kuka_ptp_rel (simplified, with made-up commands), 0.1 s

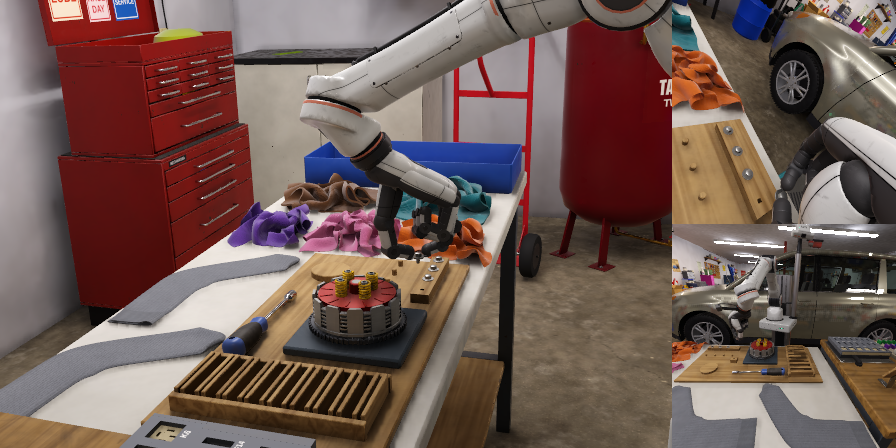R joints -10 38 80 -61 111 106, 621 -10 85, 0 0 -100, -59 -81 0, 2, tips 24 50 155, 26 83 156, 9 63 92, -14 60 82, -31 58 74. Torso joints 453. Base. Camera 11 933 506, 61 -74 -30, -78 -63 -4

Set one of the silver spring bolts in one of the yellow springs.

PTP_REL {A1 -2.38, A2 -1.35, A3 1.06, A4 -0.70, A5 -0.47, A6 -1.31}
GRIP(0.0)
SET_thumb({thumb_x 0.4, thumb_y 0.9, thumb_z -0.4})
SET_index({index_x -0.1, index_y -1.8, index_z -0.6})
SET_ring({ring_x 0.2, ring_y 1.0, ring_z -1.1})
